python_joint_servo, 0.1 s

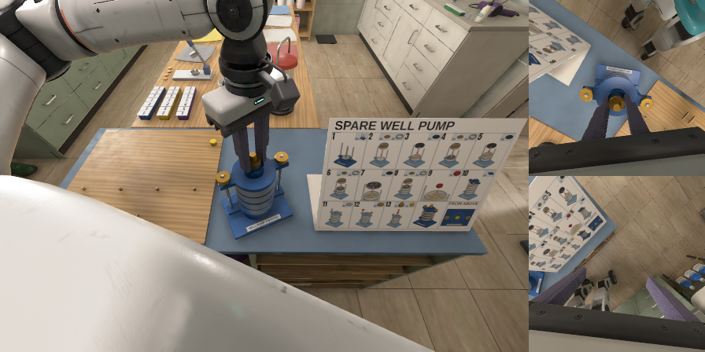R joints 147 71 -116 102 -66 114 -119, 361 -400 1201, 0 0 -100, -48 -88 0, 128. L joints 94 43 -82 118 98 -98 -39, 379 155 1043, 0 0 -100, -90 43 0, 31. Torso joints 409. Base. Head 23 54. Camera 137 28 1367, 54 23 -81, 39 -92 0
right.servo_j([2.564, 1.232, -2.018, 1.774, -1.153, 1.995, -2.084])
right.gripper.move(0.128)
left.servo_j([1.646, 0.752, -1.423, 2.065, 1.717, -1.718, -0.686])
left.gripper.move(0.031)
torso.move(0.409)
base.move(0.000, 0.000, 0.000)
head.move(0.398, 0.950)

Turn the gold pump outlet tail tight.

right.servo_j([2.566, 1.225, -2.016, 1.766, -1.150, 1.999, -2.085])
left.servo_j([1.651, 0.750, -1.420, 2.058, 1.722, -1.723, -1.170])
left.gripper.move(0.022)
torso.move(0.406)
head.move(0.397, 0.948)
